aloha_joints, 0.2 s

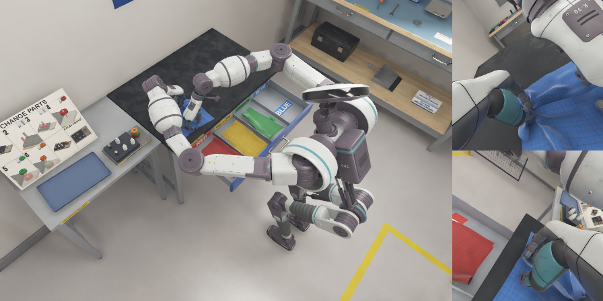R joints 129 10 -95 82 105 -56 -23, 728 239 842, 0 -9 -100, -1 100 -9, 32, tips 21 31 153, 30 82 154, 6 85 154. L joints 111 37 -61 66 104 -86 -63, 883 219 860, 0 0 -100, -2 100 0, 0, tips 25 -57 152, 30 -75 152, 6 -61 155. Torso joints 280. Base. Camera -5 928 2158, 31 -44 -84, -75 -66 7
[1.942, 0.649, -1.073, 1.144, 1.815, -1.496, -1.107, 0.00, 0.025, -0.057, 0.152, 0.030, -0.075, 0.152, 0.006, -0.061, 0.155, 2.246, 0.176, -1.661, 1.425, 1.836, -0.980, -0.402, 0.27, 0.021, 0.031, 0.153, 0.030, 0.082, 0.154, 0.006, 0.085, 0.154, 0.280, 0.000, 0.000, 0.000]

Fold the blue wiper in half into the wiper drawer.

[1.941, 0.649, -1.073, 1.141, 1.815, -1.496, -1.110, 0.00, 0.025, -0.082, 0.140, 0.030, -0.064, 0.148, 0.007, -0.051, 0.150, 2.243, 0.158, -1.661, 1.409, 1.831, -0.980, -0.400, 0.44, 0.021, 0.021, 0.153, 0.030, 0.098, 0.156, 0.006, 0.096, 0.155, 0.280, 0.000, 0.000, 0.000]
